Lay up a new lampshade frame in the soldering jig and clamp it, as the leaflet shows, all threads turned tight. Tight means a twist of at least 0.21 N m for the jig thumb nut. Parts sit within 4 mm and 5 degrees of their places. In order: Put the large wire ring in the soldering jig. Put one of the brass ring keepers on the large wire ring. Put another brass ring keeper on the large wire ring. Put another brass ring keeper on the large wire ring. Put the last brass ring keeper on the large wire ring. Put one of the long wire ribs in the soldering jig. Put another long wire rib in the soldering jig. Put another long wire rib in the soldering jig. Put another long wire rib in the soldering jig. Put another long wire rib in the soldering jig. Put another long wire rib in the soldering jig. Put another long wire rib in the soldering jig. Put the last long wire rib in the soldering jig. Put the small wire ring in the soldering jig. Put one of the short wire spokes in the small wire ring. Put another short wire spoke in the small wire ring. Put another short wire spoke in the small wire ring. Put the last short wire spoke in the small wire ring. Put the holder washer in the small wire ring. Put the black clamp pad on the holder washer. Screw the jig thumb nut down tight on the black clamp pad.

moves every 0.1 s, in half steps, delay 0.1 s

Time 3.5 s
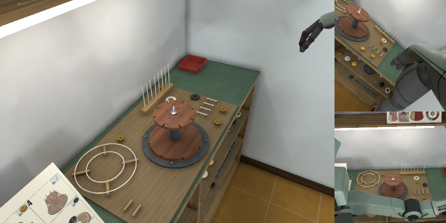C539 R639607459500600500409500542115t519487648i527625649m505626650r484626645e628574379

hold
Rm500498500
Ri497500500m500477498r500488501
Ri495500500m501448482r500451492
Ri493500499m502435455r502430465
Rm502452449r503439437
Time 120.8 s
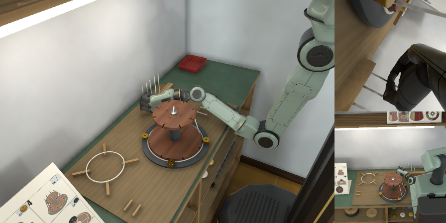C539 R465672483426518565435500424000t522546628i525563631m508552580r486549572e598690435

R501450498m500501497r500501497
R505438495500504498500
R508430490501508496500
R517420477500514494500m500501499r500501498
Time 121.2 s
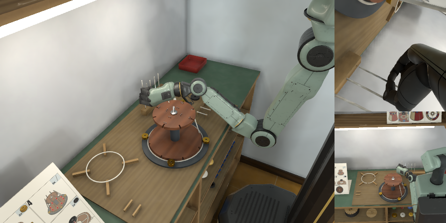C539 R466660482428519567432502426000t522546628i525563631m508553577r486550569e593689436

R525414467500520492500
R531410457501524489500
R535410450501526489500
R537414443500528490500
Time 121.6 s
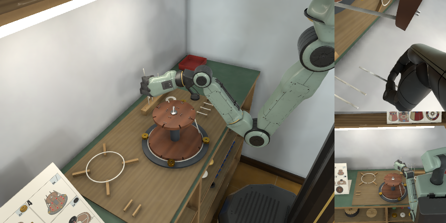C539 R473641473441522578422507438000t522546628i525563631m508554576r486551567e583686435

R538420437498528490500
R540426430498528490500
R543434425496528491500
R546444419496526491500
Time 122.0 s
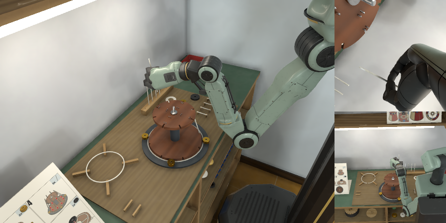C539 R483625459460527587411511455000t522546628i525563631m508554576r486551567e566679425

R549456414496526491500
R554470410496524493500
R555484408496522493500
R558502411496518493500
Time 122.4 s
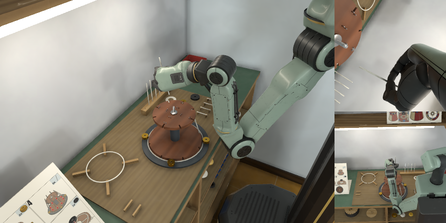C539 R496618440476532592406514471000t522546628i525563631m508554576r486551567e559673406

R559520415497516495500
R561536423497512497500
R563550431499508496500
R562566441
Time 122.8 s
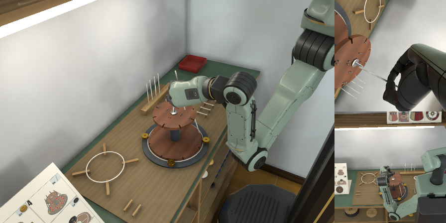C539 R510625424485535592404516478000t522547628i525563631m508554576r486551567e571676396

R560576450500502498500
R555584464500500498500
R551592475499496496500
R545598489499494496500
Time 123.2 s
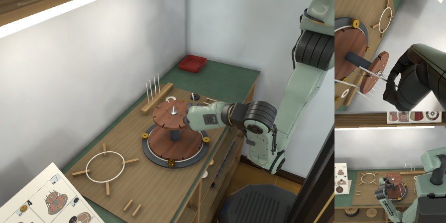C539 R522643415485536592404516478000t522547628i525563631m508554576r486551567e591686403

R535600502500494498500
R514596515500494498500
R494586526499494496500
R480564526
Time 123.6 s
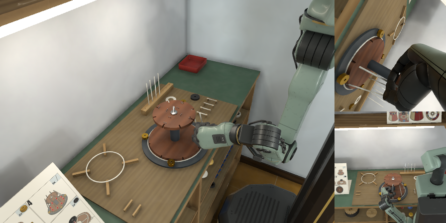C539 R526664418481536592405518474000t522547628i525563631m508554576r486551567e608691420

R474542521
R482520511
R495506503
hold
